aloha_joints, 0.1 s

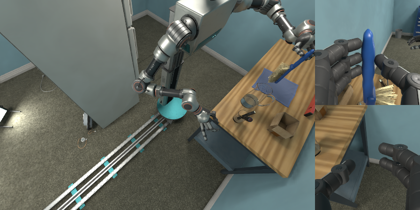R joints -19 36 -6 133 18 -44 106, 517 -330 1099, 84 26 -48, 30 -95 0, 34, tips 0 -27 145, 23 24 146, 0 25 146, -23 102 129. L joints 66 69 -77 104 -9 32 165, 607 227 1376, 40 -91 -9, -91 -38 -17, 16, tips 0 19 144, 23 -17 146, 0 -15 147, -23 -13 147. Torso joints 918. Base. Camera 449 -791 1855, -32 35 -88, 69 72 3
[1.155, 1.211, -1.340, 1.810, -0.150, 0.565, 2.883, 0.13, 0.000, 0.019, 0.144, 0.023, -0.017, 0.146, 0.000, -0.015, 0.147, -0.023, -0.013, 0.147, -0.330, 0.636, -0.108, 2.325, 0.319, -0.770, 1.850, 0.27, 0.000, -0.027, 0.145, 0.023, 0.024, 0.146, 0.000, 0.025, 0.146, -0.023, 0.102, 0.129, 0.918, 0.000, 0.000, 0.000]

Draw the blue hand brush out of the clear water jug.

[0.991, 1.328, -1.211, 2.025, -0.090, 0.264, 2.744, 0.01, 0.000, -0.002, 0.135, 0.023, -0.004, 0.142, 0.000, -0.001, 0.141, -0.023, 0.000, 0.142, -0.329, 0.635, -0.109, 2.325, 0.316, -0.773, 1.851, 0.27, 0.000, -0.027, 0.145, 0.023, 0.024, 0.146, 0.000, 0.025, 0.146, -0.023, 0.102, 0.130, 0.918, 0.000, 0.000, -0.001]
